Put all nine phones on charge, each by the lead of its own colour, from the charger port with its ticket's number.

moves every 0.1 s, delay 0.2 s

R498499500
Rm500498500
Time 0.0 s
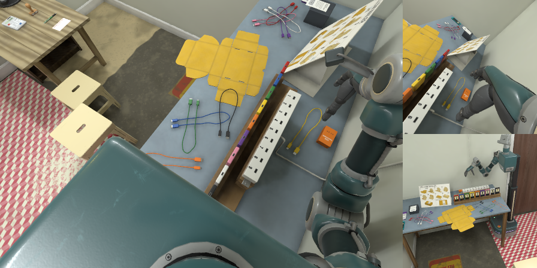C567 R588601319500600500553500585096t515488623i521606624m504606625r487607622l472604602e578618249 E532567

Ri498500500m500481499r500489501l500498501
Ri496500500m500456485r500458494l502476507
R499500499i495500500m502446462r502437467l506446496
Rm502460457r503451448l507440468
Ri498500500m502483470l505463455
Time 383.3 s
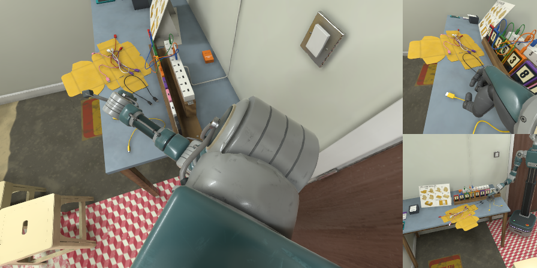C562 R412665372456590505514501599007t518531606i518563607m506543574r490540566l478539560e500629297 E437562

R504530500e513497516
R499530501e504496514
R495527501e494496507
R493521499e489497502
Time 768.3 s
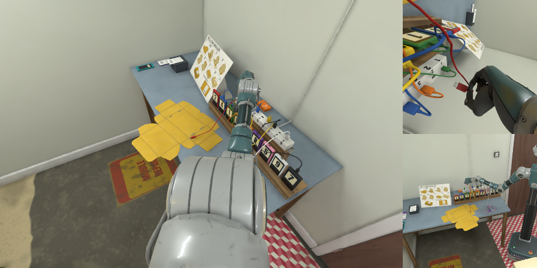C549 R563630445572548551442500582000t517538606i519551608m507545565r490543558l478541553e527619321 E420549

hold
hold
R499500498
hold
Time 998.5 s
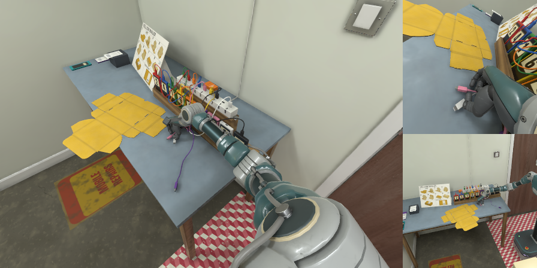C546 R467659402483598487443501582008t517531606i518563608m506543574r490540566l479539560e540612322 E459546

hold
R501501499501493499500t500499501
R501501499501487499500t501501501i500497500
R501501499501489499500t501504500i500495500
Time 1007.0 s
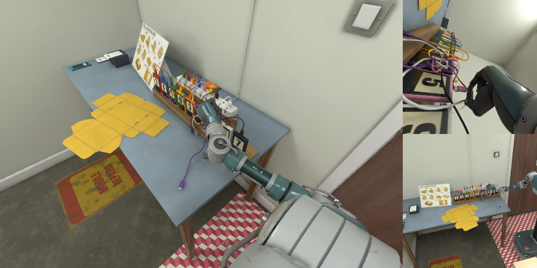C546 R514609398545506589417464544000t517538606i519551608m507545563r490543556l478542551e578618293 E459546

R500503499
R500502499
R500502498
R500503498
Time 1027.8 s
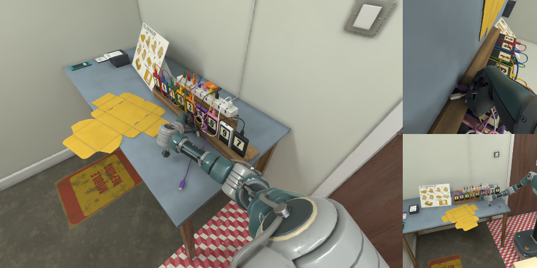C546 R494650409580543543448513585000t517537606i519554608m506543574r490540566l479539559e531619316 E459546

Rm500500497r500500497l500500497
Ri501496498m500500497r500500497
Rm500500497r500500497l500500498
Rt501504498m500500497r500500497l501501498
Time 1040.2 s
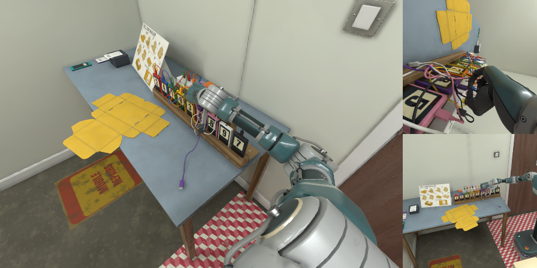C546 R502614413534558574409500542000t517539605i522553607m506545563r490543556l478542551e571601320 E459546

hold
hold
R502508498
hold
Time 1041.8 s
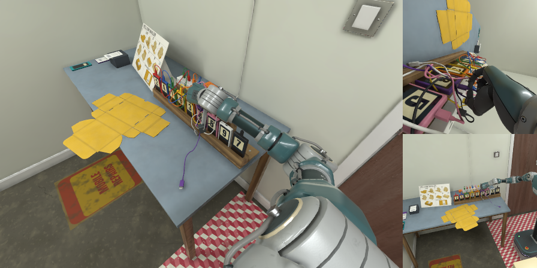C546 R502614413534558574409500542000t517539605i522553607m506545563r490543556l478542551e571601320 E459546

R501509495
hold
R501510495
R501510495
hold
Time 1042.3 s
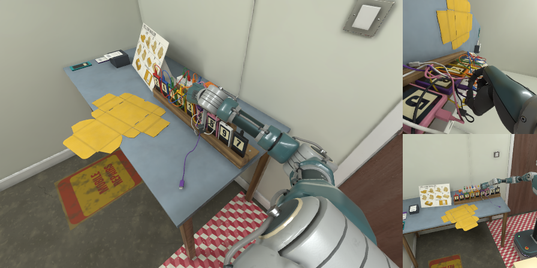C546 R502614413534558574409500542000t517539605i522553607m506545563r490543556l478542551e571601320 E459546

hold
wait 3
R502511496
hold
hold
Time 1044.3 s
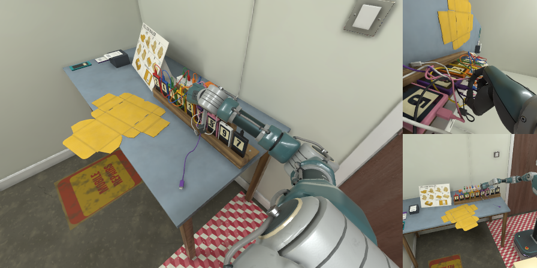C546 R502614412535558573409501542000t518540605i522554607m506545563r490543556l478542551e572600319 E459546

hold
R501501497t500504498i498494497m500500502r500499502l500499501
R501500497500501499500t500498500i497501499m500500506r500498505l500499503
R500499498500505500500t500494501i498506500m500499510r501496507l501497506
R499499499501510500500t501494501i499507500m500499508r500498507l501498507
R499500499501513500500t500495501i499506500m500499504
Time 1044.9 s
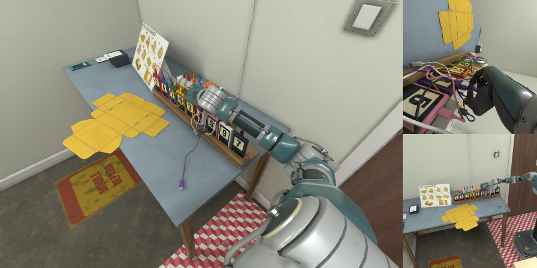C546 R502614412536558573410502543000t517538605i519555608m506544567r490542559l478540553e571601319 E459546

R499500499501513500500t500498500m500500502r500501503
R499499499500509500500i499500500
Rr500500501
hold
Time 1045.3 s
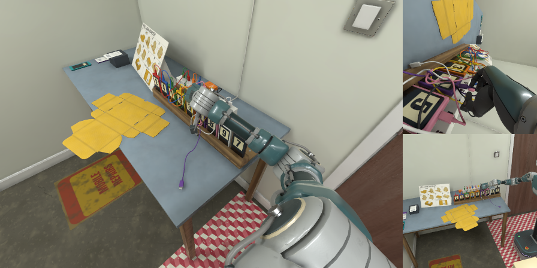C546 R502615412548558566419501558005t518533606i518563608m506543574r490540565l478539559e563606320 E459546

Rt500502500i501497500
Rt500504500i501495500
Ri501495500
Ri500501499
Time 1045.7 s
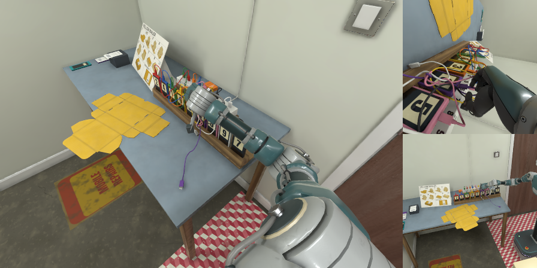C546 R502614412549558565420501559003t518534606i518561608m506544574r490540566l478539559e563606320 E459546

Rt500501500
Rt500501500
Rt500502500
Rt500503500
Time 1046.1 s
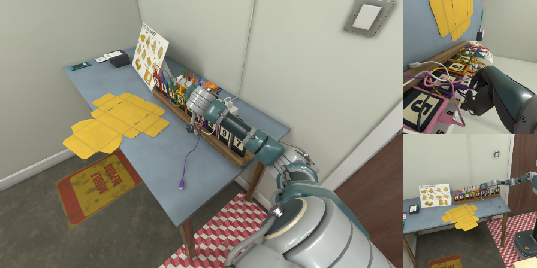C546 R502615412549558565419501559000t518537606i519561607m506544574r490540566l478539559e563606320 E459546

hold
Rt500503500
hold
Rt499500500
Rt500504497i500494498m500500499r500500499
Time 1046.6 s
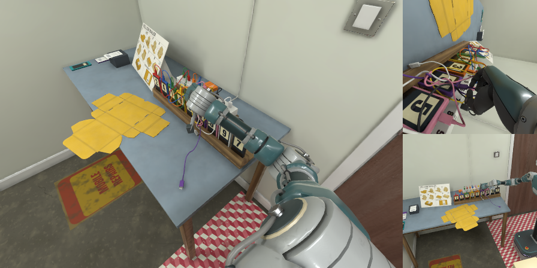C546 R502615412549558565419501559000t518540606i518561607m506544574r490540566l478539559e563606320 E459546

Rt501509494i501489495m500500497r500500497l501500497
Rm500500497
Rt501505498i501494498m500500497r500500497
Rt501505497m500500497r500500497l501501497
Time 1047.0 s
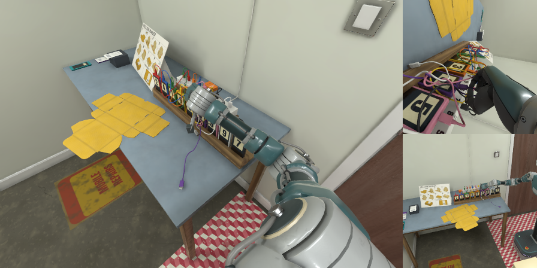C546 R502614412549558565419501559000t518543605i519558606m506544572r490540564l479539558e563606320 E459546

Rm500500497
Rt501506497i501494497m500500497r500500497l500501498
R500500498m500500497r500501497l500500498
R501502498
R501504498501500501500m500500497r500501498l500501498
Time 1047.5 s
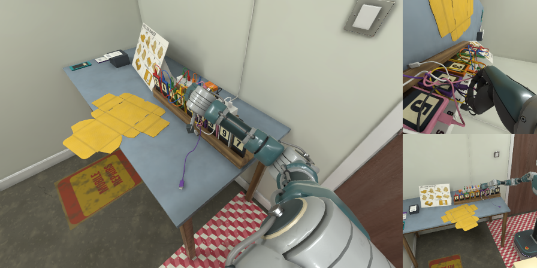C546 R502614412549558565419501559000t518543605i519558607m507544567r490540559l479540553e563606320 E459546

R502505498t502508496i502492496r500501498
R502505498t502509495i502490496m500501498
R502506498t502511494i502489495r500501499l500501499
R501508499t503512492i502488493m500501499
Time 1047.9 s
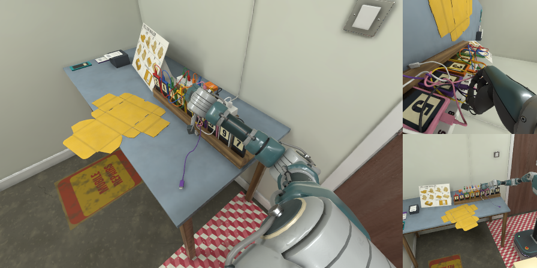C546 R503615412548558566420500559000t517543605i519558607m507544564r490541557l479541552e564606320 E459546

R501508499t503514491i502486492r499501499
hold
R500508498
hold
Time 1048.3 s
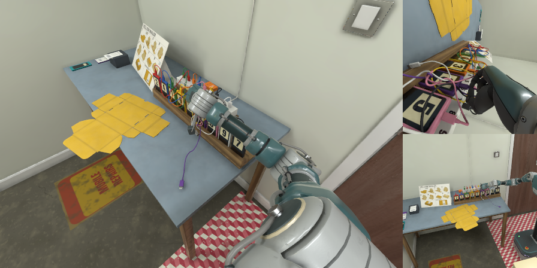C546 R503615412548558566419499559000t517544604i520557606m507545563r490543556l478542551e564606320 E459546

hold
R501506498
R501503498t503513492
R500502498t502508495i501490495m500499502r500500502l500499501
R500500498t501498500i499497499m500499506r500499503l501498505
R500500498500500500500t501490502i499503501m500499510r500498508
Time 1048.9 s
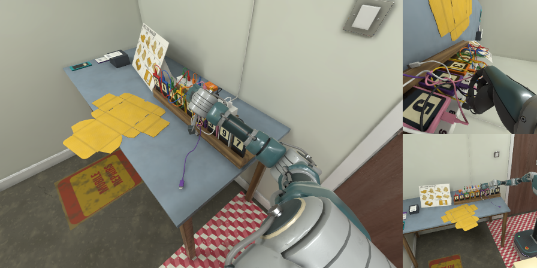C546 R503615412548558566420499559000t517544604i520557606m507545563r490542556l478541551e564606320 E459546

Rt501490502i499504501m500500509r500499505l501499507
Rt501491502i499504502
Rt500496501i499503502r500500502l500499502
Rt500499500r500500502l500500501
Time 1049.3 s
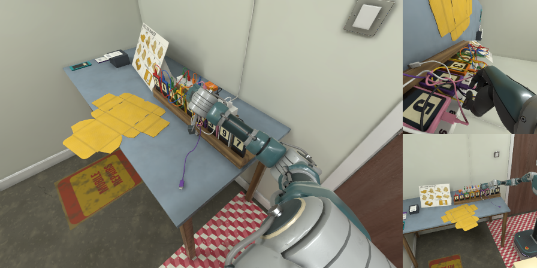C546 R503615412548558565420499559002t518534606i518560607m507544573r490541563l479539558e564606319 E459546

Rt500501500m499500501r500500502
R499499497i500499500
R494498492i500499499r500499501
R488498485
R479500479500502500500
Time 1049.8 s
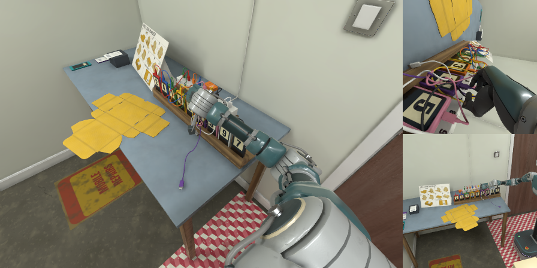C546 R503615411548558565420500559005t518533607i518562609m506544575r490541565l478539560e564606319 E459546

R472506474500505499500
R465514472501508499500
R462521472501510499500
R466529477502511498500
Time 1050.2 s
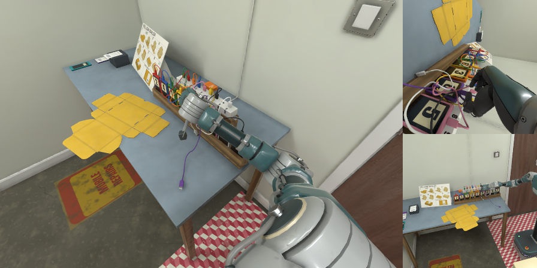C546 R494617402551558563422500563005t518533607i518561608m506544575r490540566l478539560e554613318 E459546

R474535483502511498500
R482536489502509498500e475512492
R488533493502507498500
R492527496501505498500
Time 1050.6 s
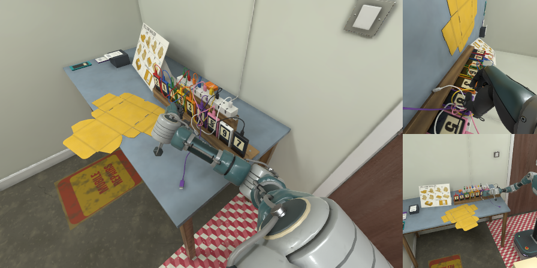C546 R482630394562556556433500574005t518533607i518561608m506544575r490540566l478539560e540620314 E459546

R493520497501504499500
R496510498
R499503498
R500500498500500500500
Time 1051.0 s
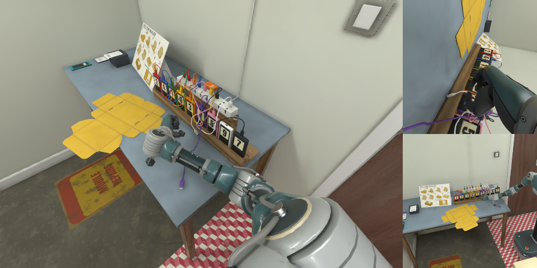C546 R479640392567553552439500579005t518533607i518561608m506544575r490540566l478539560e535622311 E459546

hold
R501500500499500499500
R505503504496498495500
R510507508492496489500
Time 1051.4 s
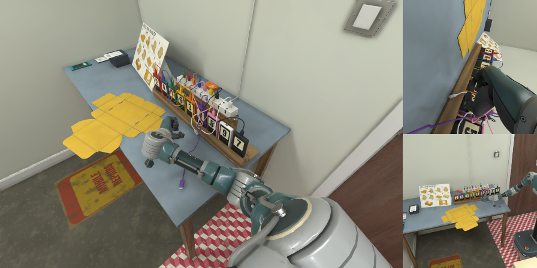C546 R479641392567553552439500579005t518533607i518561608m506544575r490540566l478539560e535622312 E459546

R515512512487494484500
R518515514484493481500
R519516516484492481500
R519515516486493482500
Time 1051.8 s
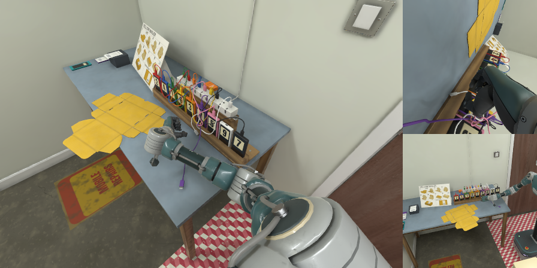C546 R484644396573548549436522574005t518533607i518561608m506544575r490540566l478539560e535619316 E459546

R519512517490495488500
R518509517495497494500
R515506514
R511502510500500500500
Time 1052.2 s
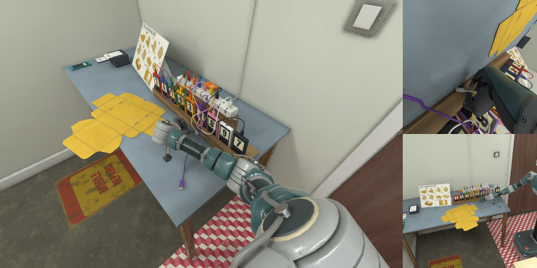C546 R492650404578539548438548562005t518533607i518561608m506544575r490540566l478539560e535615320 E459546

R505500505
hold
hold
hold
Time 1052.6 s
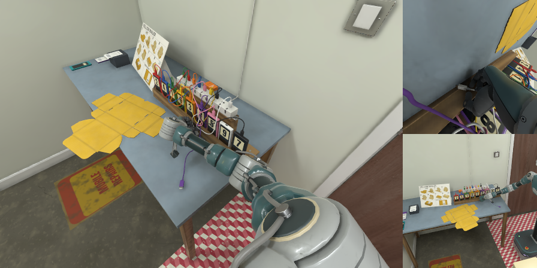C546 R495652408579539548438549561005t518533607i518561608m506544575r490540566l478539560e536614320 E459546

hold
hold
Rt499502500i500497500
Rt500504500i501495500
Ri501495500
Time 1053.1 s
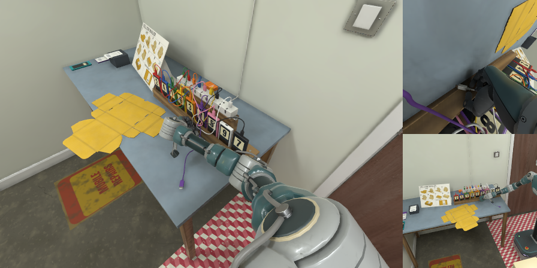C546 R495652408578539548438549562004t518533607i518561608m506544575r490540566l478539560e536614320 E459546

Rt500503500i500495500
Ri500495500
Rt500502500i501495500
Rt500499500i501494499
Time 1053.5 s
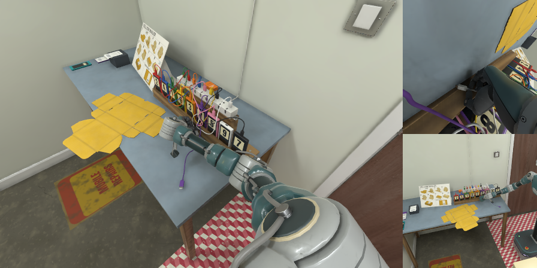C546 R495652408578539548438549562000t518537607i519555609m506544575r490540566l478539560e536614320 E459546

Rt500501498i500496498m500500499
Rt501506496i501494496m501500497r500501498l501500498
Rt501510495i502491494r500500497
Rt501510495m500500497r500500497l501500497
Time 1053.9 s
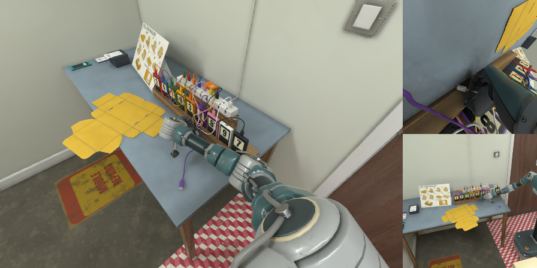C546 R495652408578539548438549562000t518536606i519552608m506544573r490540565l479539559e536614320 E459546

Rm500500497r500500497
Rt500506497i501494497m500500497r500500497l501500497
Rt500504498i501496498m500500497r500500497
Rm500500497r500500497l500500498
Rm500500497l500501498
R499498498m500500497r500501498
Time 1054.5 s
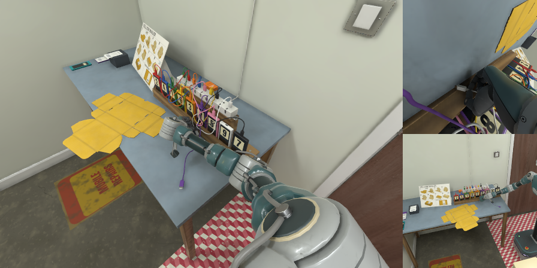C546 R495652408578539548438549562000t518537606i519552608m507544568r490540560l479539555e536614320 E459546

R497498497
R494498495m500501499r500502499l500501499
R493497494
R492497494
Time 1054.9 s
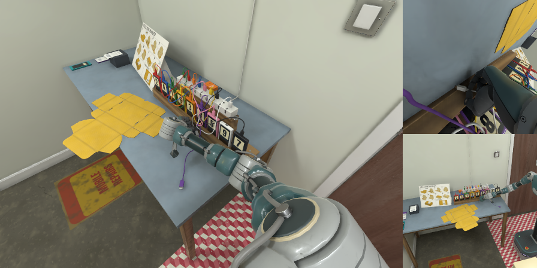C546 R495651408578539548438549562000t518537606i519552608m507544565r490540558l479540553e536614320 E459546

R492497494
R494498495
hold
hold
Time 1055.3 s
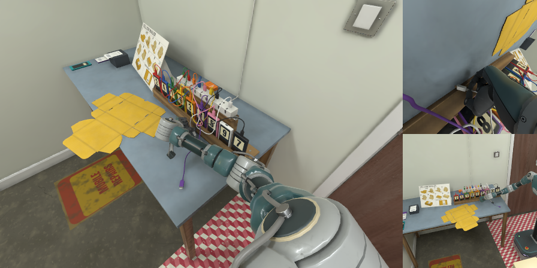C546 R491651405578539548438549561000t518537606i519552608m507545565r490542558l478541552e534615320 E459546

hold
R501499496499497505500
R501498493498494511500
R501497490497491518500
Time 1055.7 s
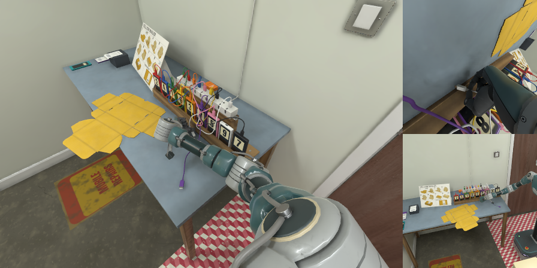C546 R491651405577541549436548560000t518537606i519552608m507545565r490542558l478541552e535615320 E459546

R501497488497489522500
R501497488497488522500t500505498
R501498489498490519500i501495497m500500499r499501499
R500500492498493515500t500507497i501494496l500501499
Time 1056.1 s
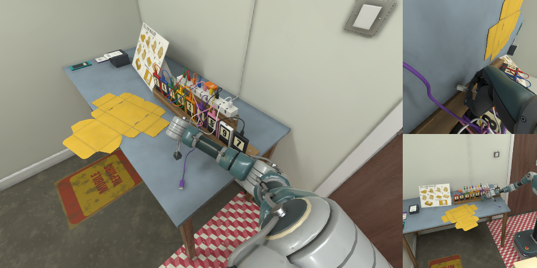C546 R490651401554562556417529547000t518537606i519552608m507545565r490542558l478541552e550616316 E459546

R500502494499495510500t500504498i500496497
R500501497499497505500
Rt500504498l500499500
hold
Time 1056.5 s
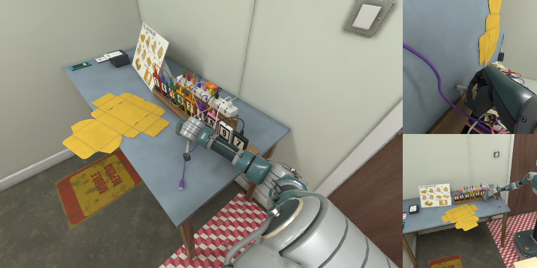C546 R490652399539571559410517540000t518537606i519552608m507545564r490543557l478542551e557616313 E459546

hold
Rt500503498i501497498m500500501r500500501l501500501
Rt500499499i500502499m500498504r500500502l501500503
Rt500495502i499509500m500497506r501498506l501497504
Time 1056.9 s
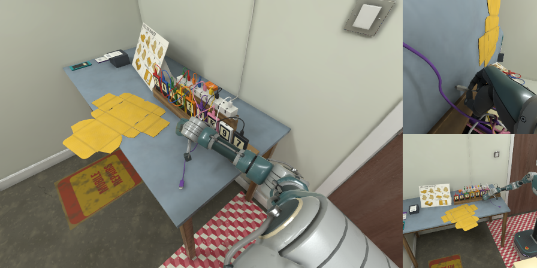C546 R490652399539571559410517540000t518537606i519552608m507545564r489543557l478541552e558615313 E459546

Rt500494501i499510500m499501507r500498508l500499504
Ri499508500m500501506
Rm500500502r500499503l500500502
Rm500500502r500500501
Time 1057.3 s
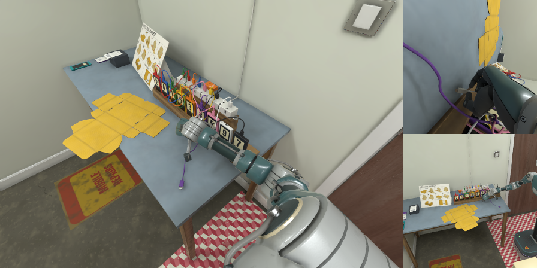C546 R490652399539571559410517540006t518532607i518562608m506544572r490540565l478540556e558615313 E459546

Rm500500502l501500502
hold
hold
R496498498502504497500t500501499i500499500l500500501
R493496498505508494500t500504498i500497499m500500499r500500499l500499500
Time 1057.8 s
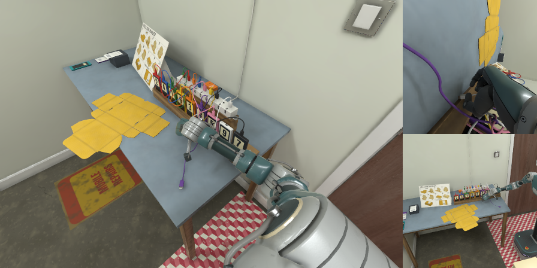C546 R490652399539571559410517540008t517531607i518564608m506543574r490540566l479540559e558615313 E459546

R488494498507512491500t500501499i500499500m499500500r500499500l500499501
R488493498507514489500t500504499i500497499m500500499r500500499l501500499
R488493498507515490500t501506498i501494498m500500497r500500497l501500497
R489493498507513491500t501508497i501493497
